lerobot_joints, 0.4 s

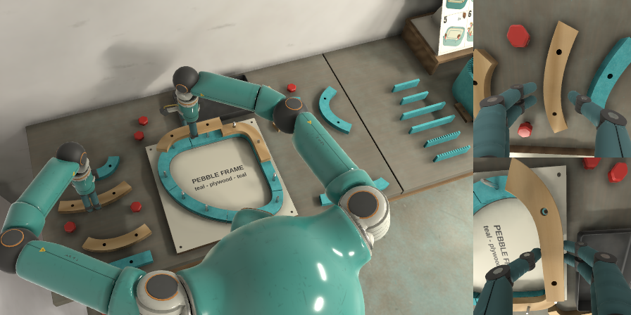R joints 93 22 -67 53 -99 90 -126, 579 -28 107, -1 0 -100, 100 -10 -1, 30, tips 0 -24 145, 12 22 146, -12 23 146. L joints 81 69 -81 90 -89 73 34, 503 317 53, 0 0 -100, 100 -8 0, 48, tips 0 33 145, 12 -32 146, -12 -32 146. Torso joints 472. Base. Camera -213 230 1325, 45 -24 -86, -42 -91 4
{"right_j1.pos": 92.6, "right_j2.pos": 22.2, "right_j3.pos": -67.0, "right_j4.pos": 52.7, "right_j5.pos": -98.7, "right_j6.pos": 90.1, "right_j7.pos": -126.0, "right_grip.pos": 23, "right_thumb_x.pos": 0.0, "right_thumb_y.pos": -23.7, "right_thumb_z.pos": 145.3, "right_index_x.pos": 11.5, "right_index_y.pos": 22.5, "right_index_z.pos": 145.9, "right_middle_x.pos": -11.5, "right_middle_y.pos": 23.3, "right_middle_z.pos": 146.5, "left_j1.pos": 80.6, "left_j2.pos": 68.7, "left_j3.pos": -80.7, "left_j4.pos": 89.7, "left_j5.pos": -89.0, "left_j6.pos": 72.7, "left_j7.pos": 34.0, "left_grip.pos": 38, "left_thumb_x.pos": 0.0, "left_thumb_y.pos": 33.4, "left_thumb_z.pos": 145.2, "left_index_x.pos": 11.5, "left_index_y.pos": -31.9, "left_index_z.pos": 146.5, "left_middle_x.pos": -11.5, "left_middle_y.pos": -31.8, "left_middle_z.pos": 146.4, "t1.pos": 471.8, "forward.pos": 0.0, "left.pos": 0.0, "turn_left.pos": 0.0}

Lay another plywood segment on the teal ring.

{"right_j1.pos": 92.4, "right_j2.pos": 22.1, "right_j3.pos": -67.2, "right_j4.pos": 52.4, "right_j5.pos": -98.8, "right_j6.pos": 89.8, "right_j7.pos": -126.2, "right_grip.pos": 12, "right_thumb_x.pos": 0.0, "right_thumb_y.pos": -11.6, "right_thumb_z.pos": 141.0, "right_index_x.pos": 11.5, "right_index_y.pos": 11.9, "right_index_z.pos": 142.4, "right_middle_x.pos": -11.5, "right_middle_y.pos": 12.4, "right_middle_z.pos": 143.5, "left_j1.pos": 78.2, "left_j2.pos": 66.8, "left_j3.pos": -81.3, "left_j4.pos": 88.0, "left_j5.pos": -90.7, "left_j6.pos": 70.1, "left_j7.pos": 34.4, "left_grip.pos": 38, "left_thumb_x.pos": 0.0, "left_thumb_y.pos": 33.5, "left_thumb_z.pos": 145.2, "left_index_x.pos": 11.5, "left_index_y.pos": -32.0, "left_index_z.pos": 146.4, "left_middle_x.pos": -11.5, "left_middle_y.pos": -32.2, "left_middle_z.pos": 146.5, "t1.pos": 471.9, "forward.pos": 0.3, "left.pos": -0.1, "turn_left.pos": 0.0}
